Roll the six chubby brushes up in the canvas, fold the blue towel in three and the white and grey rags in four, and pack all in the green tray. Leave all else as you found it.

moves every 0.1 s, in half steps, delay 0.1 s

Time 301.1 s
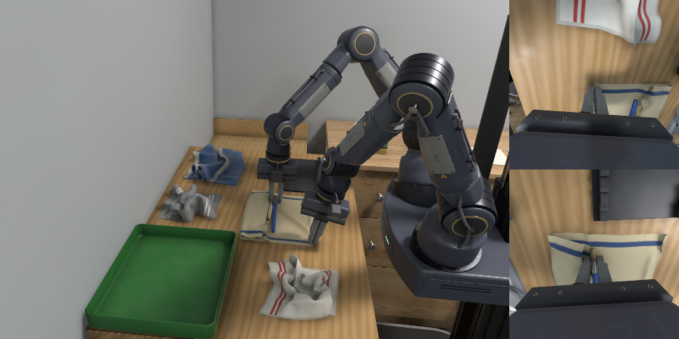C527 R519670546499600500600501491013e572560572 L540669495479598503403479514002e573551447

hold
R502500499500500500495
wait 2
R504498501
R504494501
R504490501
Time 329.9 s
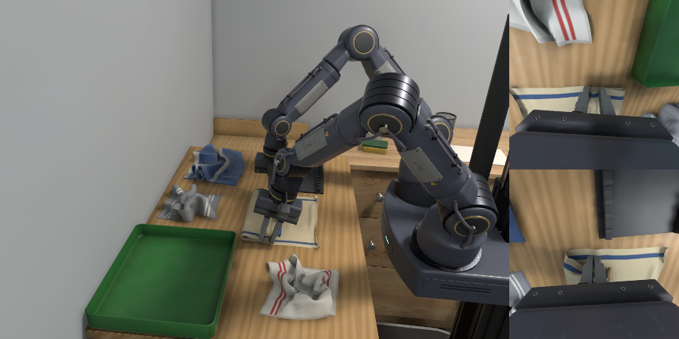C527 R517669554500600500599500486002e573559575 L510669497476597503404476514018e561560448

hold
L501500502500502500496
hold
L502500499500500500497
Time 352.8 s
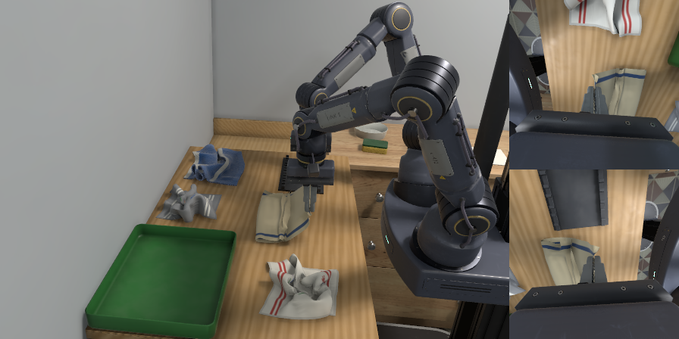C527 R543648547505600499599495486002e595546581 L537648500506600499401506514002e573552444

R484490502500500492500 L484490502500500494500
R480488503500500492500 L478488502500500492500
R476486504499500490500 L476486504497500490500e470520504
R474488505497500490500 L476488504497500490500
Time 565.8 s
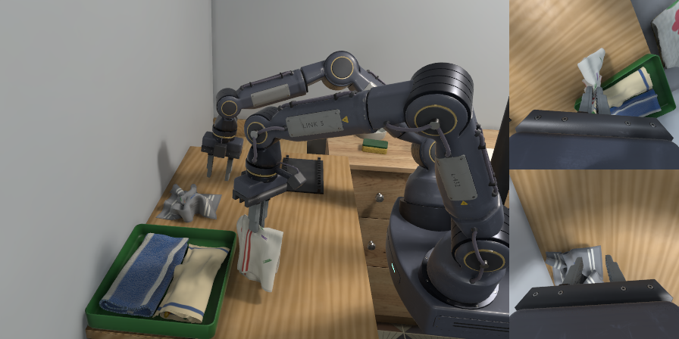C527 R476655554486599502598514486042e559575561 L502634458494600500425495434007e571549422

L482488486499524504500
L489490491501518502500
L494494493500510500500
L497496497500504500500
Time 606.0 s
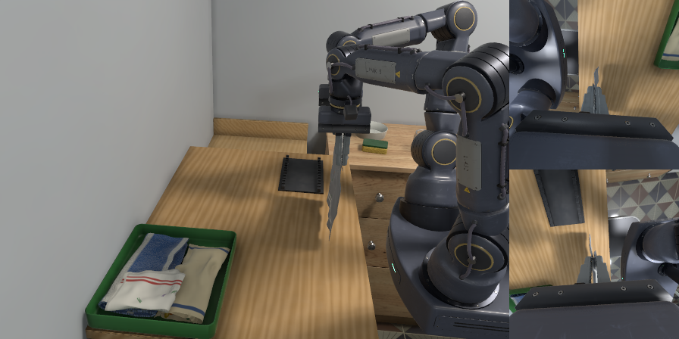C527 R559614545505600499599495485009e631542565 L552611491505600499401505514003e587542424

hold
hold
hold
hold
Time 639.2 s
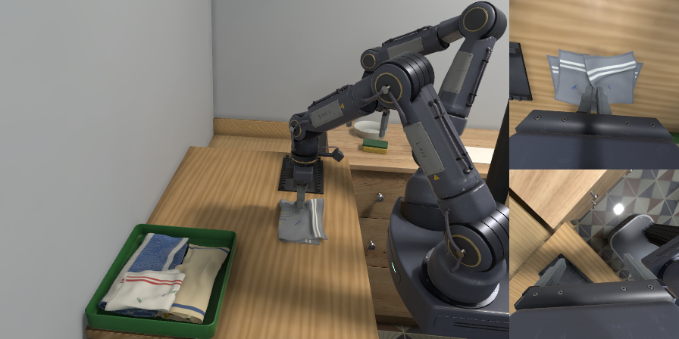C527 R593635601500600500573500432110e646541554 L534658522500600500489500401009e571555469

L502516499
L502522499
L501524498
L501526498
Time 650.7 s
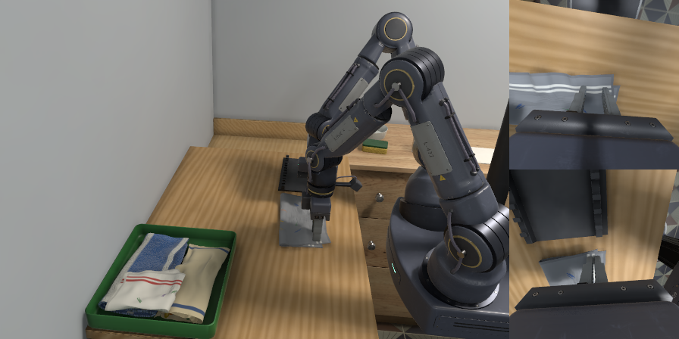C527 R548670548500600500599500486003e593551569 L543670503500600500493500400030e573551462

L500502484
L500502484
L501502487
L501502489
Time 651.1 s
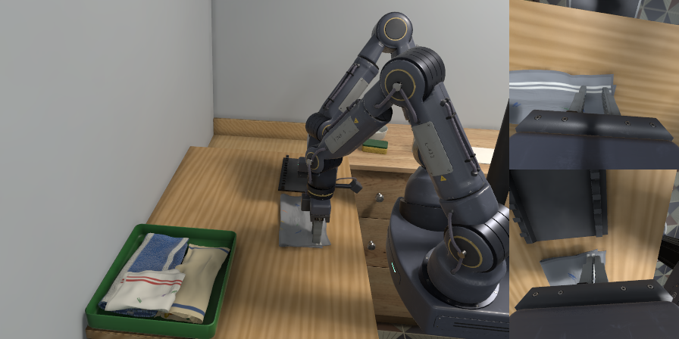C527 R548670548500600500599500486003e593551569 L543670501500600501493501400030e573551460

L502502491
hold
hold
hold
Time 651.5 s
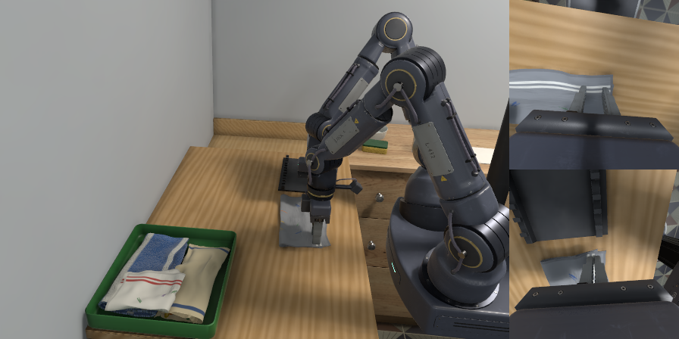C527 R548670548500600500599500486003e593551569 L543670500500600501492501400030e573551460

R502492499 L503492495
R502480499 L503482495
R501472498 L501474498
R501472498 L501474498
R501480498 L501484498
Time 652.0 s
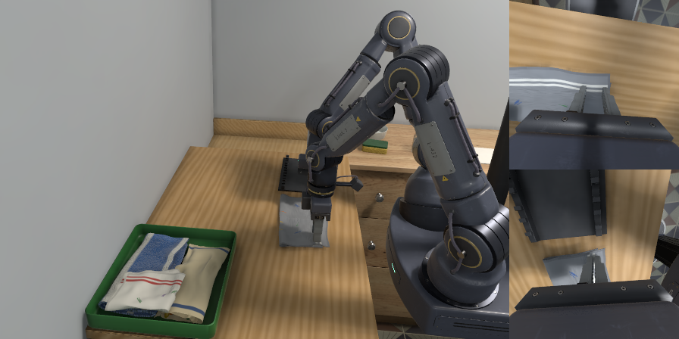C527 R548667548500600500599500486003e596550569 L543667500500600500493500400030e574549458

hold
hold
hold
hold
R504494505500502500540 L501498502500500500516
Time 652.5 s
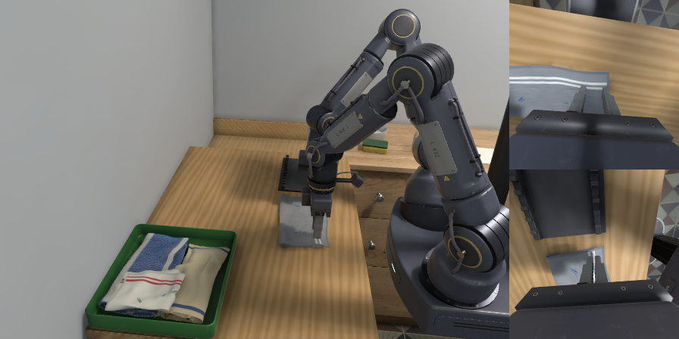C527 R548664548500600500599500486003e598549569 L543665499500600500493500400030e575549457

R508484512500502500540 L499496504
R515470525500504500540 L498492509
R525456537500504500540 L499488511
R530444550500506500540 L496486516
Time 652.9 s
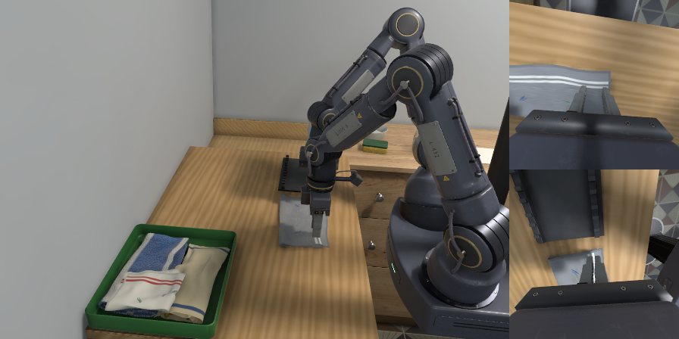C527 R549661551500600500599500484003e602548569 L542664501500600500493500400034e575549458

R534436555500506500540 L495484520
R534434557500506500540 L493486521
R537434558500508500540 L494486522
R542444561500512500540 L494490524
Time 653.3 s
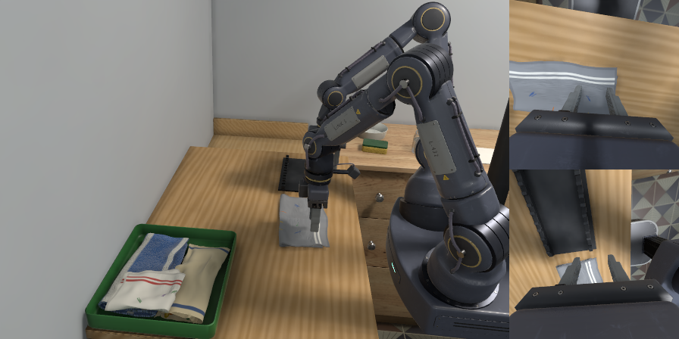C527 R556649562500600499598500480059e619544568 L541661505500600500493500400046e575549459

R551452565500518500537 L493492527
R561470564502524499500 L492494525
R568480567502530499500 L492496525500498500500
R570488566499532498500 L492500525
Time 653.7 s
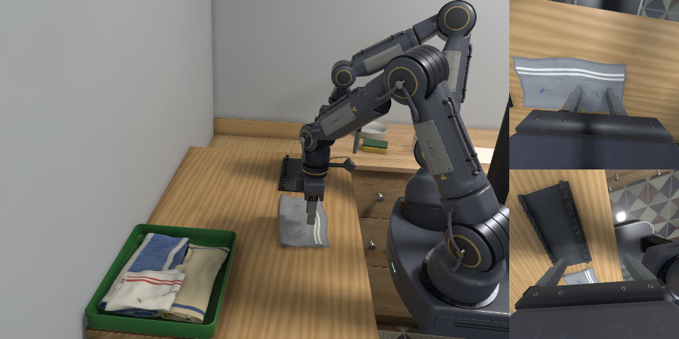C527 R568639577499600500594500466110e636542561 L539660511500600500493500400046e574551463

R569488564499532498500 L493500527
R569488564502532499500 L493502527
R569488564502532499500 L493502527
R563490557502528499500 L494502524
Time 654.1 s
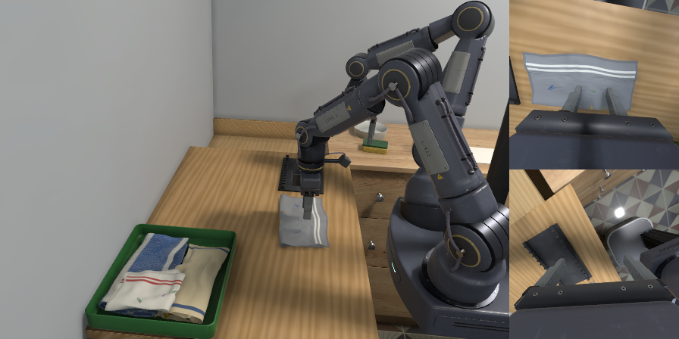C527 R581637589500600499585500447110e642541557 L538660516500600500493500400046e573553466

R552492546500524500500 L495500520501498502500
R538492531500518500500 L497500513
R524494520502512499500 L498498507
R513496509 L499498502
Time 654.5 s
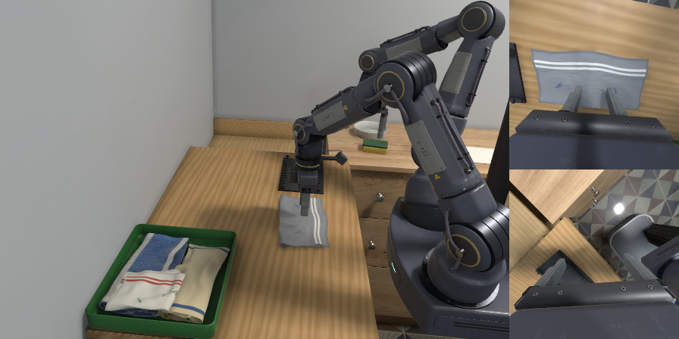C527 R592635600499600499574500432110e644541554 L536660521500600500494500400046e573555470

hold
hold
hold
L501504498
L501512498
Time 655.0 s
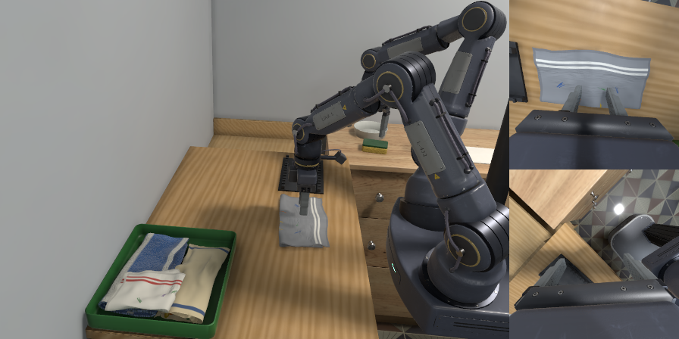C527 R593635601500600500573500431110e645541553 L536660521500600500494500400046e572555470

L499522498
L499530498
L499532498
L501528498
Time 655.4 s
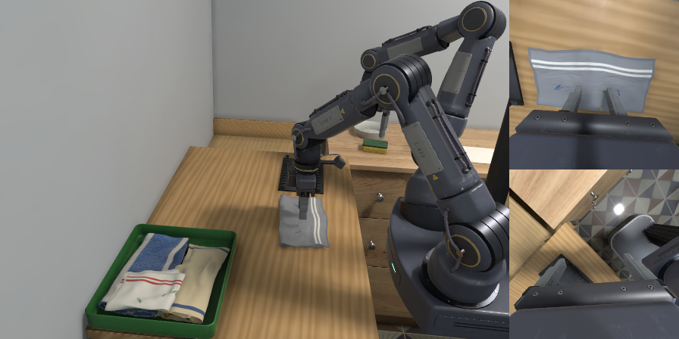C527 R593635601500600500573500431110e644541553 L536665521500600500494500400046e571557472

L501520498
L501512498
L501508498
L501506498
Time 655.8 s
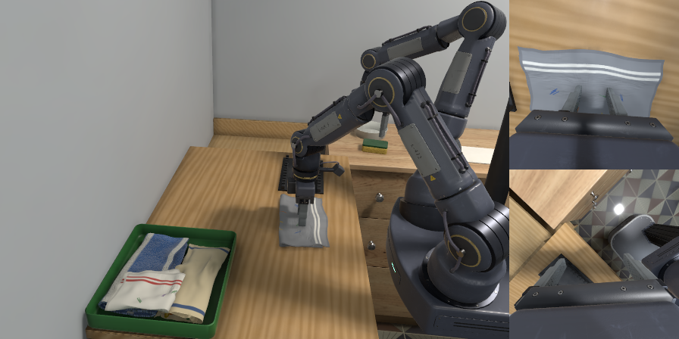C527 R593635601500600500573500431110e645541553 L536670521500600500494500400046e569559474

hold
L501502498
hold
hold
L501502498500500500497
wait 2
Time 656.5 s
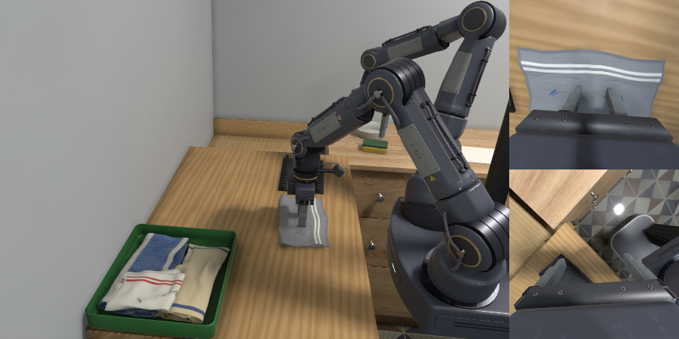C527 R593635601500600500573500431110e644541554 L536670521500600500494500400046e569559474

hold
L501502498500500500497
hold
L501502498500500500497
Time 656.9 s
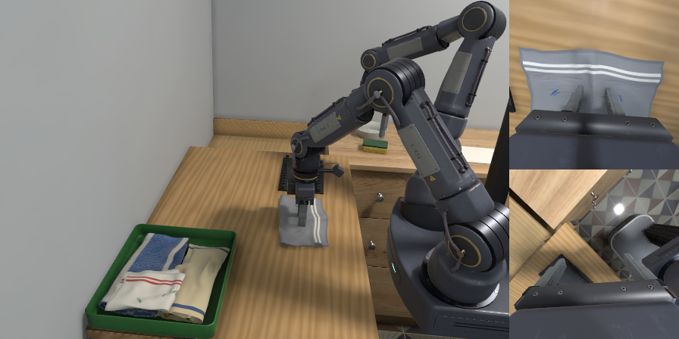C527 R593635601500600500573500431110e644541553 L536670522500600500494500400040e569559474

hold
L501502498500500500497
hold
L501502498500500500497
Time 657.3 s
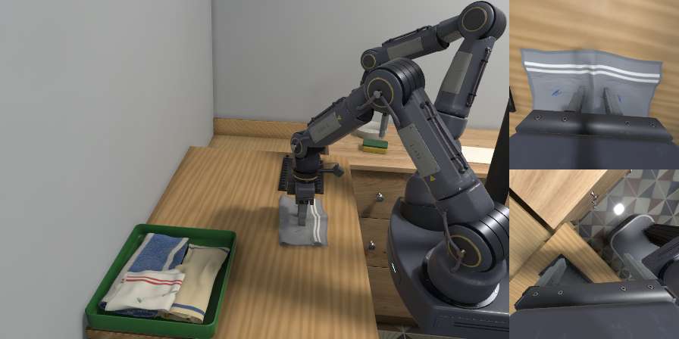C527 R593635601500600500573500431110e645541553 L536670522500600500494500400035e569559474

hold
L503502497500500500497
hold
L501502498500500500497
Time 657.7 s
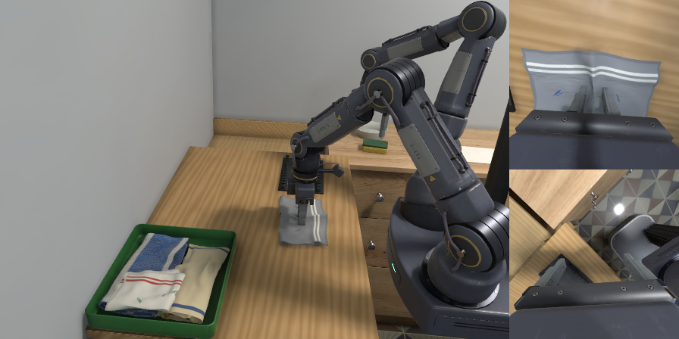C527 R593635601500600500573500431110e645541553 L536670522500600500494500400030e569559474

hold
L501502498500500500497
hold
L503502497500500500497
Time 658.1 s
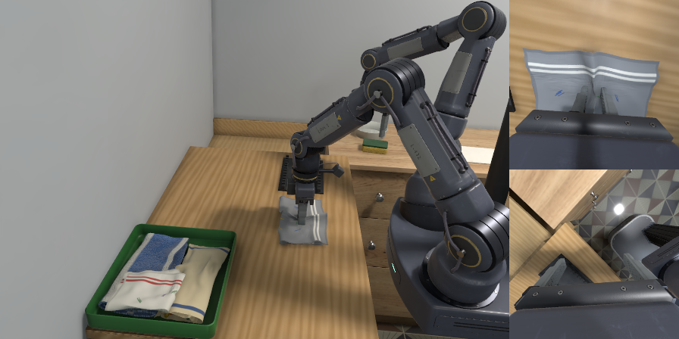C527 R593635601500600500573500431110e645541553 L536670522500600500494500400024e569559474

hold
L501502498500500500497
hold
L501502498500500500497
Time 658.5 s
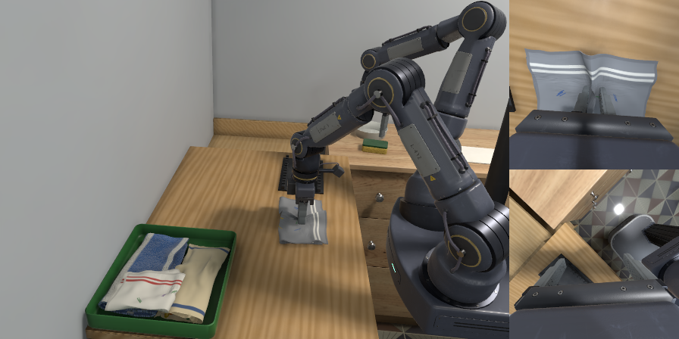C527 R593635601500600500573500431110e645541553 L536670521500600500494500400019e569559473

hold
L503502497500500500497
hold
L501504498500500500497
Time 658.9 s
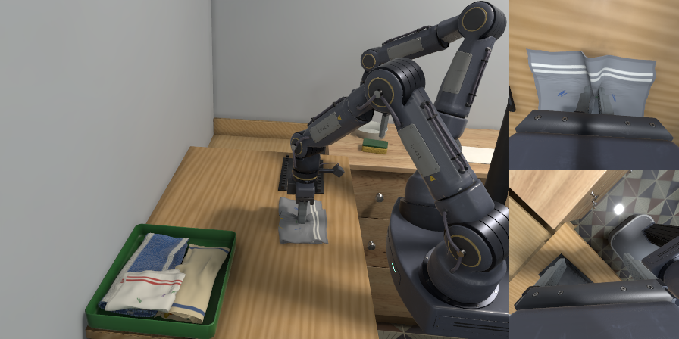C527 R593635601500600500573500431110e645541553 L536670521500600500495500400014e569559473

hold
L501504498499500498497
hold
hold
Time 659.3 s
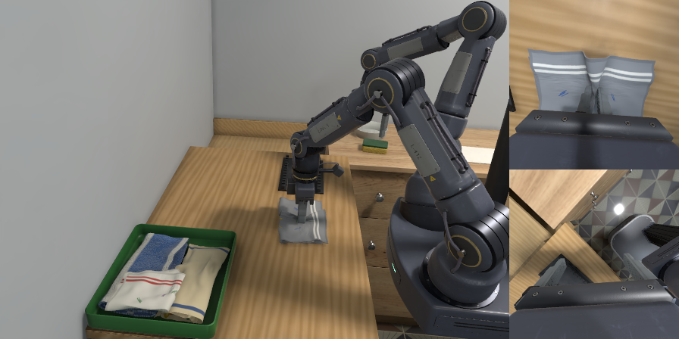C527 R593635601500600500573500431110e644541553 L536670521500600500495500400011e569559473

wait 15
L503504497500500500495
L503504497500500500495
L501504498500500500495
hold
hold
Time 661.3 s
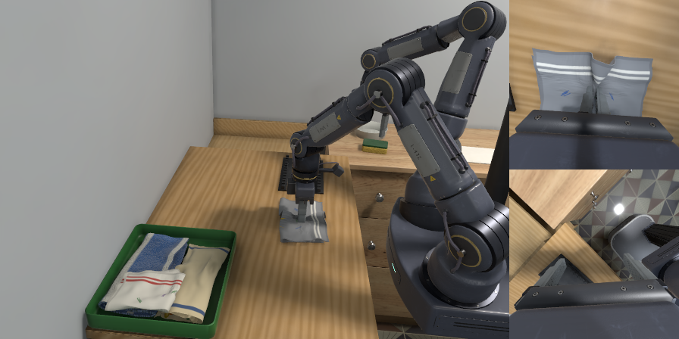C527 R593635601500600500573500431110e644541553 L536670522500600500495500400006e569559473

L503504497
hold
L503504497500502500490
hold
hold
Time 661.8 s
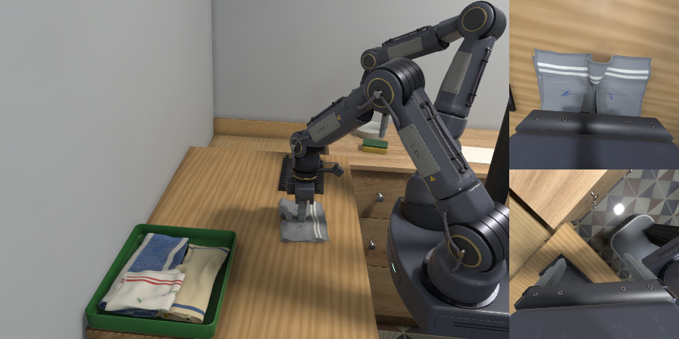C527 R593635601500600500573500431110e644541553 L536670522500600500494500400004e569559473

hold
L503502497
L503498497
L501492498
L501484498
L501478498
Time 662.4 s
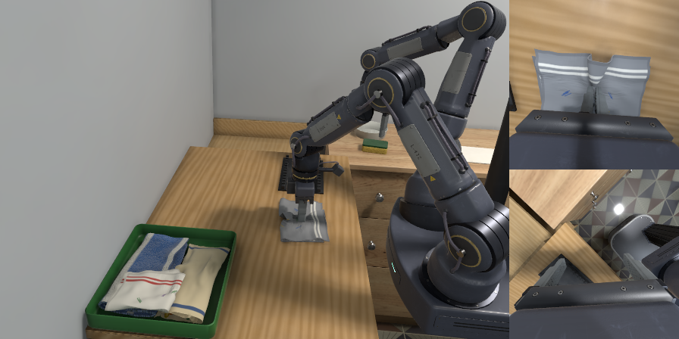C527 R593635601500600500573500431110e645541553 L536668521500600500494500400003e569558473

L502474499
L502476499
L502478499
L501484498
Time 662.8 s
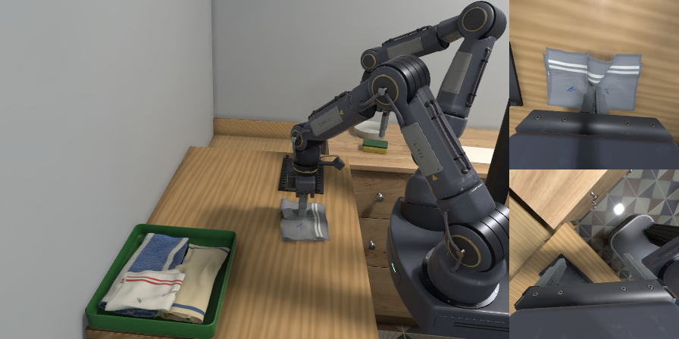C527 R593635601500600500573500431110e645541553 L536664521500600500494500400003e571557471

L501490498
hold
hold
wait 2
L501494498
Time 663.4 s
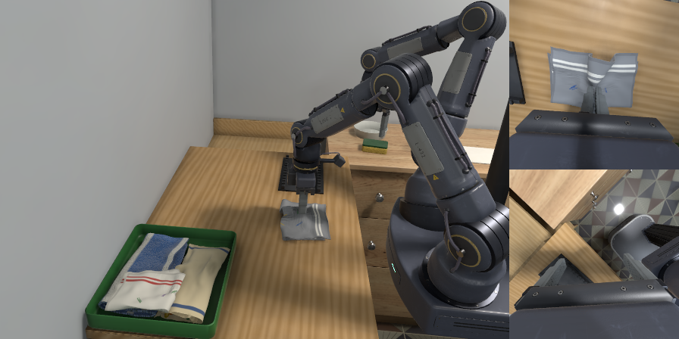C527 R593635601500600500573500431110e645541553 L536663521500600500494500400003e571556470

L501490498
L502480499
L502474499
L502466499
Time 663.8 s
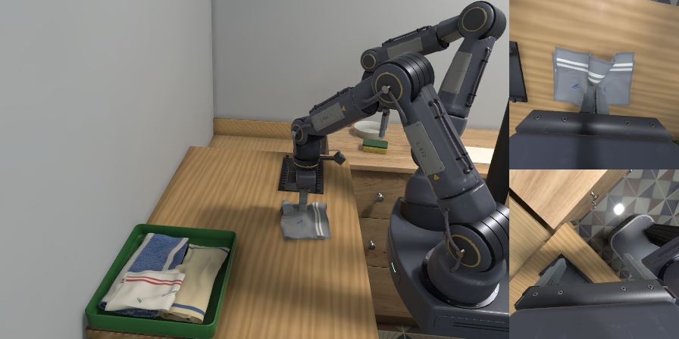C527 R593635601500600500573500431110e645541553 L536659521500600500494500400003e572555469

L501464498
L501464498
L501470498
L501476498
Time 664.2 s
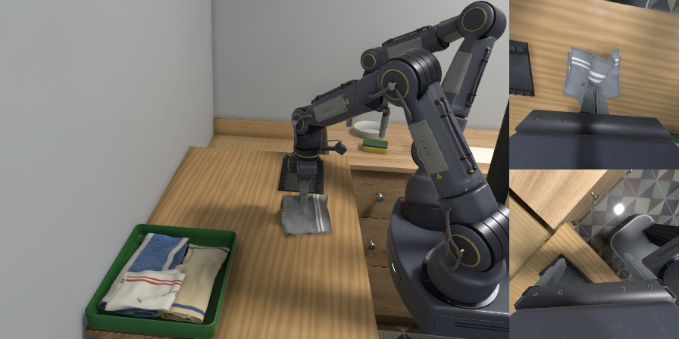C527 R593635601500600500573500431110e644541553 L536652521500600500494500400003e574552467

L501486498
hold
hold
L501498498
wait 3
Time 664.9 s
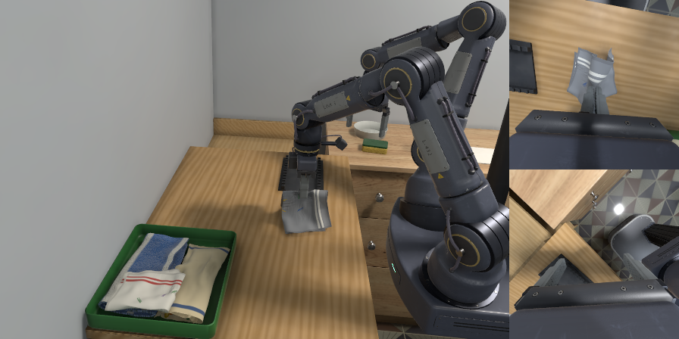C527 R593635601500600500573500431110e644541553 L536650521500600500494500400003e575552466

L501494498
L501488498
L501478498
L504468499
L501458498
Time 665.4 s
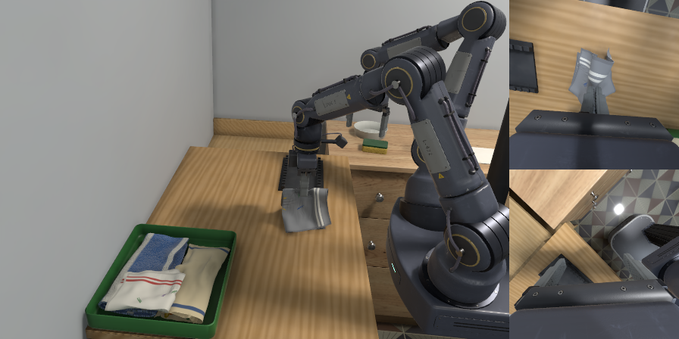C527 R593635601500600500573500431110e644541553 L536648521500600500494500400003e575551465

L501454498
L496454495
L491456490
L483464484498512501500
